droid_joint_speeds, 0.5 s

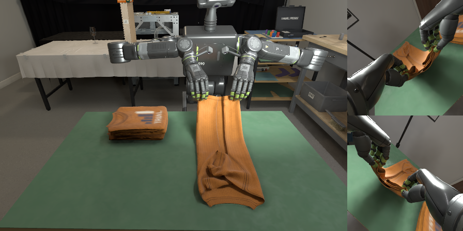R joints 106 44 -86 130 -125 73 -103, 469 -61 133, 14 17 -98, 94 28 19, 0, tips 16 43 122, 20 57 125, 5 57 125, -13 52 121, -28 55 110. L joints 96 44 -75 130 54 -78 71, 471 65 132, 14 -16 -98, -94 29 -19, 0, tips 16 -46 121, 21 -59 126, 4 -55 124, -12 -52 122, -28 -54 109. Torso joints 181. Base. Camera 1265 -152 510, -86 -4 -51, -3 100 -2

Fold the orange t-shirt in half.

[0.14, -0.07, 0.11, -0.39, 0.36, -0.02, -0.31, 1.00, 0.000, 0.000, 0.000, 0.000, 0.000, 0.000, 0.000, 0.000, 0.000, 0.000, 0.000, 0.000, 0.000, 0.000, 0.000, 0.18, -0.08, 0.08, -0.40, 0.34, 0.02, -0.25, 1.00, 0.000, 0.000, 0.000, 0.000, 0.000, 0.000, 0.000, 0.000, 0.000, 0.000, 0.000, 0.000, 0.000, 0.000, 0.000, 0.001, 0.000, 0.000, 0.000]
